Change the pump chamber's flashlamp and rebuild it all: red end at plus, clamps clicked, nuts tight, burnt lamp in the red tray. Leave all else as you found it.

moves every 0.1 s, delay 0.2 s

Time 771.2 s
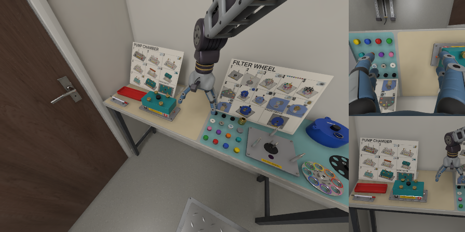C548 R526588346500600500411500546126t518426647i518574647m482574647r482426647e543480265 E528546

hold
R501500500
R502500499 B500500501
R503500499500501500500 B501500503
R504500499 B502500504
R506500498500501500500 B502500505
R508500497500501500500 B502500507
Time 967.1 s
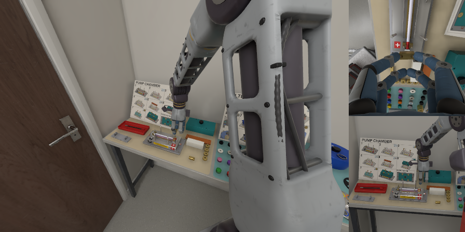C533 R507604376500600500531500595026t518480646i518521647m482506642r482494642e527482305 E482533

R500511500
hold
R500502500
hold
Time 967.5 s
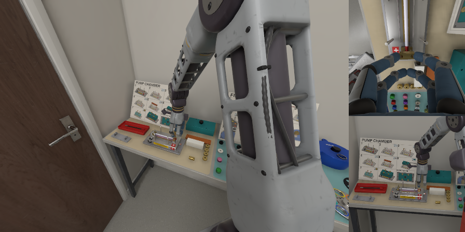C533 R505610376500600500537500593026t518480646i518521647m482506642r482494642e526484309 E482533

hold
R501502500
R502506500
R502508500
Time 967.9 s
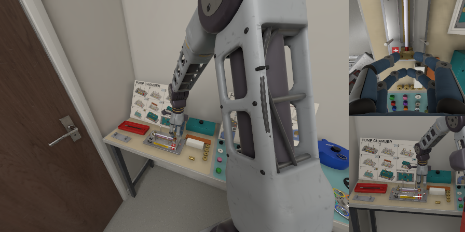C533 R505611376500600500537500593026t518480646i518521647m482506642r482494642e526484309 E482533

R500508499
R500508499
R500508500
R500507500
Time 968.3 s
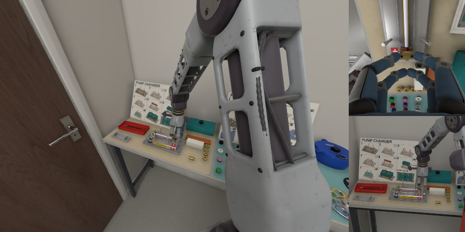C533 R506614376500600500537500593026t518480646i518521646m482506642r482494642e526485310 E482533

R500507500
hold
hold
R500501500
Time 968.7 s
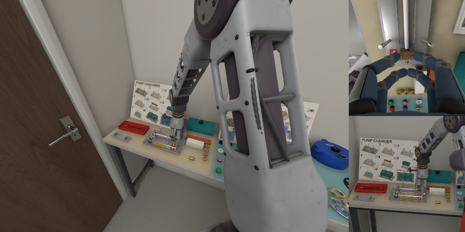C533 R506617376500600500537500593026t519480646i518521646m482506642r482494642e525486312 E482533

R500501500
Rt500511496i500484495m500496498r500504498
Rt500504499i500494499m500499500r500501500
Rt500499500i500501500m500501500r500499500
hold
Rt500499500m500501500r500499500
Rt500499500i500501500m500501500r500499500
Rt500497500i500503500m500503500r500497500
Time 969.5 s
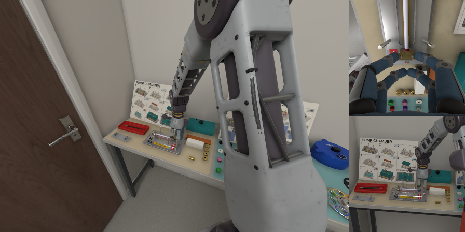C533 R506617376500600500537500593030t519477647i518523647m482508642r482492642e525486313 E482533

Rt500493500i500507500m500511502r500489502
Rt500495500i500506500m500515503r500485503
Rt500498500i500502500m500514504r500486504
Rm500510503r500490503
Rr500494501
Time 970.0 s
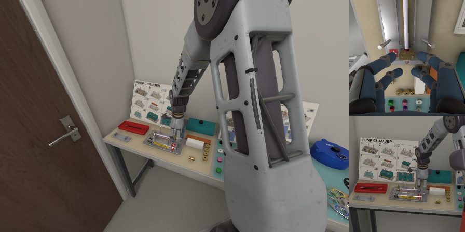C533 R506617376500600500537500593041t519472647i518529647m482519644r482481645e525486313 E482533

R500498500m500503500
R500489500m500502500
R500479500r500499500
R500471500500499500500
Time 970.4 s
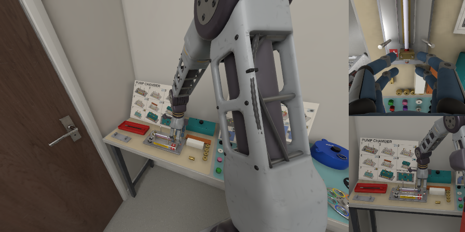C533 R506617376500600500537500593040t519472647i518528647m482526646r482473646e525486312 E482533

R501470499500497500500
R505477496500490500500
R509488492500481500500
R514496487499470500500
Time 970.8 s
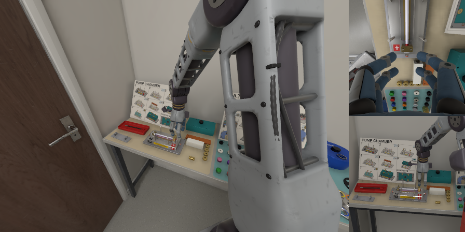C533 R506606376500600500535500594040t519472647i518528647m482527646r482473646e527482306 E482533

R518499483500460499500
R521500481500454499500
R522500479500450500500
R522502479499449500500
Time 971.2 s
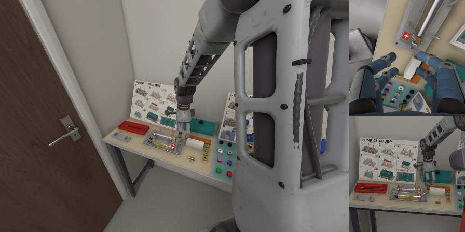C533 R513603369500600500484500599040t519472647i518528647m482527646r482473646e530479300 E482533

R522505480500452499500
R518513484500459499500
R514521487499468500500
R509526492499478500500
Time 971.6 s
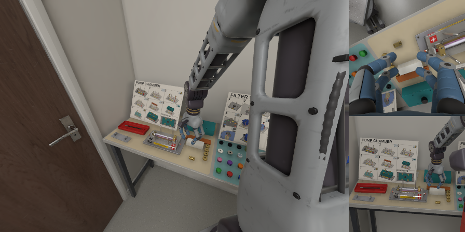C533 R523604361500600501423500563040t519472647i518528647m482527646r482473646e535476293 E482533

R506527494500487500500
R502526497500494499500
R501522499500497500500
R500516500500499500500
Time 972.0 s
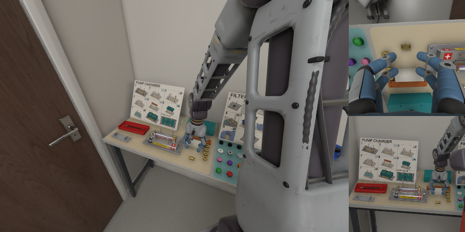C533 R526616357500600500408500538040t519472647i518528647m482527646r482473646e535478298 E482533

R501511500
R500506500
hold
hold
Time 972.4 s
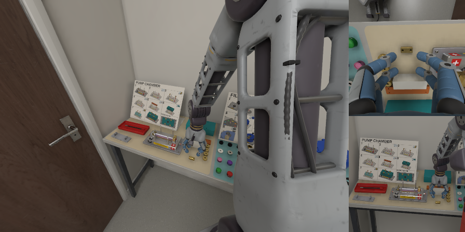C533 R526622357500600500407500537040t519472647i518528647m482527646r482473646e534481304 E482533

hold
R500508500
R499516499
R499518500
R500515500t500502500i500498500m500499500r500501500
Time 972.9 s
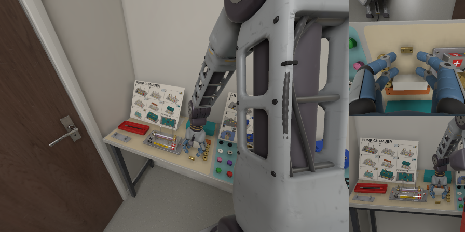C533 R526623357500600500407500537040t519472647i518528647m482527646r482473646e534482306 E482533

R500512500t500506500i500494500m500495500r500505500
R500509500t500509500i500491500m500492500r500508500
Rt500505500i500494500m500495500r500509500
Rt500503500i500498500m500495500r500504500
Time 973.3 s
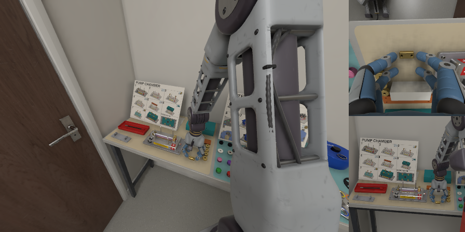C533 R526630357500600500407500537038t519473647i518527647m482527646r482473646e533485311 E482533

Ri500498499m500498500
R500501500t500507498i500490497m500493498r500506498
Rt500512496i500482494m500486495r500513495
Rt500515494i500477492m500482493r500518493
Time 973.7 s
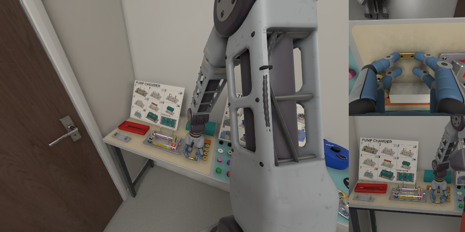C533 R526631357500600500407500537029t519478647i518523647m482520647r482481646e533485312 E482533

R500499500t500515494m500487494r500513494
R500492500t500516494i500477492r500508497
R500482500m500494498r500506498
R500471500
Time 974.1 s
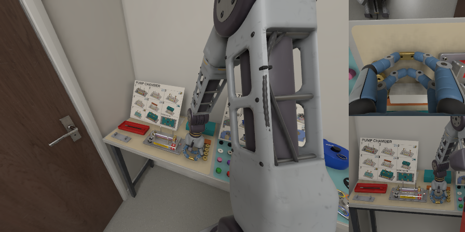C533 R526631357500600500407500537026t519480647i518521647m482506642r482494642e533485312 E482533

R499463501500499500500
R494458503500495500500
R487459507500491500500
R478466513500484500500
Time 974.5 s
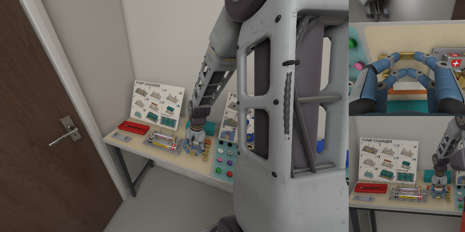C533 R526620357500600500407500537025t519480647i518521647m482506642r482494642e534480302 E482533

R469475518500477500500
R459486524500469500500
R452495528500464500500
R448499530499461500500
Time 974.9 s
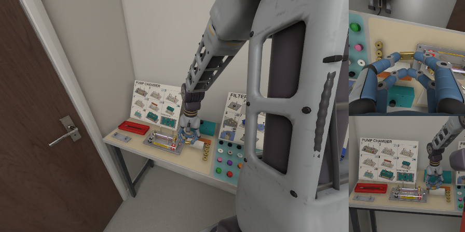C533 R517605362500600500401500514025t519480647i518521647m482506642r482494642e533477295 E482533

R447499531500460500500
R446500531500460500500
R447501530500460500500
R451501529500463501500
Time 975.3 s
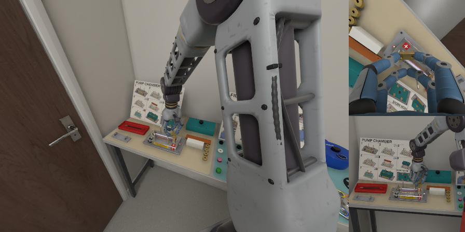C533 R495603375501600500409500458025t519480647i518521647m482506642r482494642e523483305 E482533

R457500526500467501500
R465502520501474501500
R474505514501481501500
R485510509500488500500
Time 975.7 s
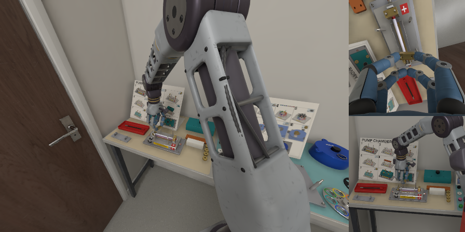C533 R476603386500600499440500420025t519480647i518521647m482506642r482494642e511492316 E482533

R493515504500494500500
R498515501
R500512500
hold
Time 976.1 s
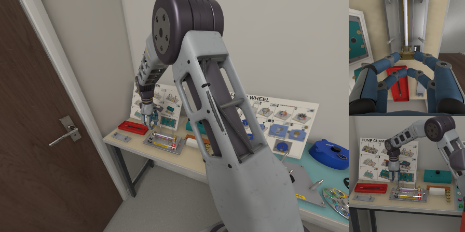C533 R466608392500600500464500407025t519480647i518521647m482506642r482494642e506497321 E482533

hold
R500500500
hold
R500501500
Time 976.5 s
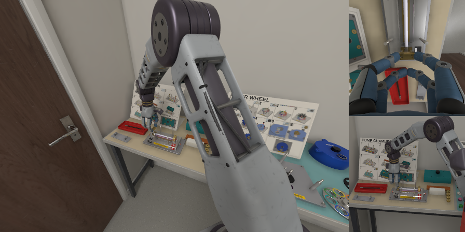C533 R466611392500600500463500407025t519480647i518521647m482506642r482494642e505498322 E482533

R501503501500501500500
R501506502
R501508501500501500500
R500508500
R500508500
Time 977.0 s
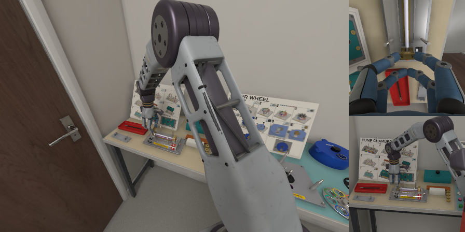C533 R466613392500600500463500407025t519480647i518521647m482506642r482494642e505499322 E482533

R500508500
R500507500
R500507500
hold
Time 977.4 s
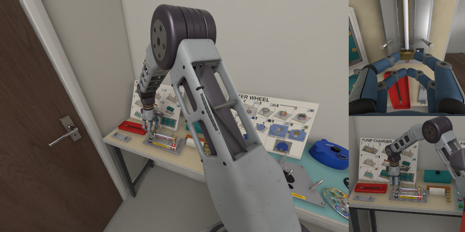C533 R466616392500600500462500407025t519480647i518521647m482506642r482494642e505500324 E482533

hold
R500501500
hold
Rt500512496i500482494m500495498r500505498
Rt500504499i500494498m500498499r500502499
Rt500499500i500501500m500501500r500499500
hold
Rt500499500m500501500r500499500
Ri500501500m500501500r500499500
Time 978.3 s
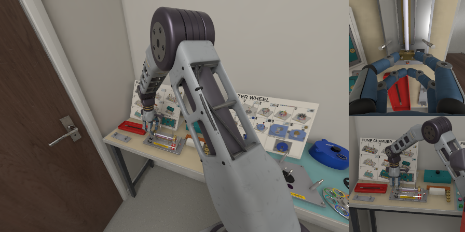C533 R466617392500600500462500407029t519479647i518523647m482507643r482493642e504501324 E482533

Rt500497500i500503500m500503500r500497500
Rt500493500i500506500m500511502r500489502
Rt500493500m500516503r500485503
Rt500497499i500502499m500515503r500486503
Rm500510502r500490502
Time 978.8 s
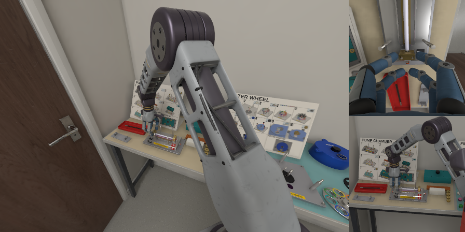C533 R466618392500600500462500407038t519473647i518527647m482514644r482486643e504501324 E482533

Rt500501500
R500498500m500503501r500497501
R500489500
R500478500r500499500
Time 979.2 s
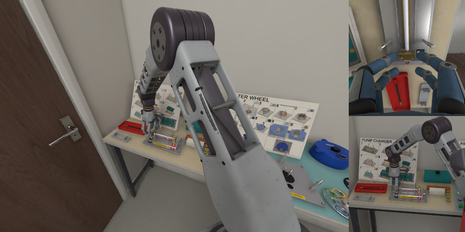C533 R466618392500600500462500407040t519472646i518528646m482526646r482475646e504501324 E482533

R500470500500502500500r500499500
R501470500500505500500
R502480499500515500500
R503491498500526500500
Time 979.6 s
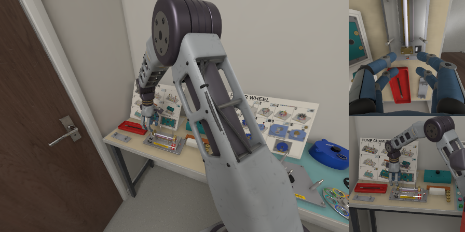C533 R466608392500600500460500408040t519472647i518528646m482527647r482473646e506498321 E482533

R505498498500537500500
R506499498500544500500
R505500498500544500500
R504500498500539500500
